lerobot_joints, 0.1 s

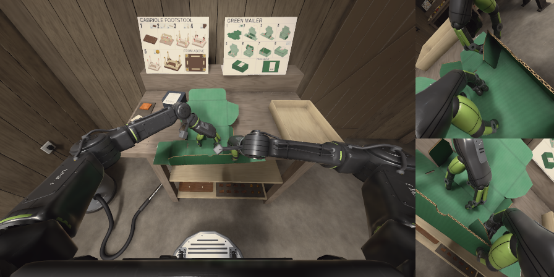R joints 69 43 -86 124 35 -80 77, 440 -108 911, 0 1 -100, 99 11 0, 23, tips 15 32 122, 22 71 124, 6 68 122, -10 40 63, -21 39 57. L joints 68 20 -77 69 97 -61 -52, 525 -2 877, 2 -1 -100, 1 100 -1, 56, tips 16 -11 124, 24 -83 126, 6 -82 125, -10 -40 66, -22 -39 59. Torso joints 443. Base. Head 0 49. Camera 100 -2 1410, 66 0 -75, 0 -100 0
{"right_j1.pos": 68.7, "right_j2.pos": 42.9, "right_j3.pos": -86.1, "right_j4.pos": 123.8, "right_j5.pos": 35.1, "right_j6.pos": -80.0, "right_j7.pos": 77.4, "right_grip.pos": 24, "right_thumb_x.pos": 14.8, "right_thumb_y.pos": 31.5, "right_thumb_z.pos": 121.7, "right_index_x.pos": 22.4, "right_index_y.pos": 70.6, "right_index_z.pos": 124.3, "right_middle_x.pos": 5.7, "right_middle_y.pos": 67.5, "right_middle_z.pos": 122.0, "right_ring_x.pos": -9.7, "right_ring_y.pos": 40.1, "right_ring_z.pos": 63.3, "right_little_x.pos": -21.5, "right_little_y.pos": 39.1, "right_little_z.pos": 57.4, "left_j1.pos": 68.4, "left_j2.pos": 19.7, "left_j3.pos": -77.2, "left_j4.pos": 69.0, "left_j5.pos": 96.8, "left_j6.pos": -60.7, "left_j7.pos": -51.6, "left_grip.pos": 59, "left_thumb_x.pos": 15.6, "left_thumb_y.pos": -11.5, "left_thumb_z.pos": 124.3, "left_index_x.pos": 23.5, "left_index_y.pos": -83.0, "left_index_z.pos": 125.5, "left_middle_x.pos": 5.8, "left_middle_y.pos": -82.2, "left_middle_z.pos": 125.0, "left_ring_x.pos": -9.6, "left_ring_y.pos": -40.4, "left_ring_z.pos": 66.0, "left_little_x.pos": -21.6, "left_little_y.pos": -39.2, "left_little_z.pos": 59.3, "t1.pos": 443.2, "forward.pos": 0.0, "left.pos": 0.0, "turn_left.pos": 0.0, "pan.pos": -0.1, "tilt.pos": 48.7}

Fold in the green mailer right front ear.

{"right_j1.pos": 68.4, "right_j2.pos": 40.5, "right_j3.pos": -86.2, "right_j4.pos": 121.8, "right_j5.pos": 34.4, "right_j6.pos": -80.0, "right_j7.pos": 77.6, "right_grip.pos": 0, "right_thumb_x.pos": 19.8, "right_thumb_y.pos": 63.5, "right_thumb_z.pos": 106.7, "right_index_x.pos": 21.4, "right_index_y.pos": 50.6, "right_index_z.pos": 118.3, "right_middle_x.pos": 5.7, "right_middle_y.pos": 51.5, "right_middle_z.pos": 117.0, "right_ring_x.pos": -9.7, "right_ring_y.pos": 40.1, "right_ring_z.pos": 60.3, "right_little_x.pos": -20.5, "right_little_y.pos": 40.1, "right_little_z.pos": 54.4, "left_j1.pos": 67.3, "left_j2.pos": 19.7, "left_j3.pos": -77.4, "left_j4.pos": 68.3, "left_j5.pos": 96.8, "left_j6.pos": -60.3, "left_j7.pos": -52.6, "left_grip.pos": 59, "left_thumb_x.pos": 18.4, "left_thumb_y.pos": -11.0, "left_thumb_z.pos": 124.7, "left_index_x.pos": 24.5, "left_index_y.pos": -84.1, "left_index_z.pos": 125.5, "left_middle_x.pos": 5.8, "left_middle_y.pos": -82.2, "left_middle_z.pos": 125.0, "left_ring_x.pos": -9.7, "left_ring_y.pos": -40.5, "left_ring_z.pos": 66.2, "left_little_x.pos": -21.4, "left_little_y.pos": -39.2, "left_little_z.pos": 59.3, "t1.pos": 442.8, "forward.pos": -0.1, "left.pos": -0.1, "turn_left.pos": 0.0, "pan.pos": 0.0, "tilt.pos": 48.6}
